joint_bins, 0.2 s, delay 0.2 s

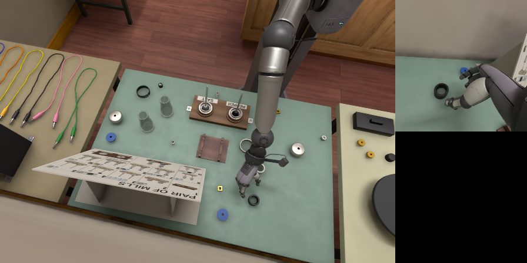R joints 107 35 11 63 68 13 -42, 657 -404 69, 42 24 -87, 50 -87 0, 37, tips 12 5 105, 13 73 105, 5 36 63, -8 34 56. Torso joints 808. Base. Camera 777 -620 897, -40 7 -91, 14 99 2

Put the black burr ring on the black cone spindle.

128 128 128 128 129 128 128 116 128 128 128 128 128 128 128 128 128 128 128 128 128 128 128 128
